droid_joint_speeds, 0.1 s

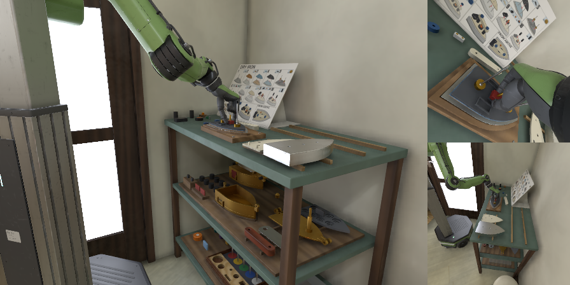R joints -10 38 102 -75 53, 397 -453 854, -13 -15 -98, 71 -70 2, 9, tips 15 31 125, 15 64 126, 7 45 63, -10 44 55. Torso joints 800. Base. Camera -642 -696 1050, 93 28 -26, 28 -96 -1

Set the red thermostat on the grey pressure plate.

[0.00, 0.00, 0.00, 0.00, 0.00, 0.84, 0.000, -0.017, -0.001, 0.000, 0.019, -0.005, 0.000, -0.005, 0.025, 0.000, -0.010, 0.020, 0.000, 0.000, 0.000, 0.00]
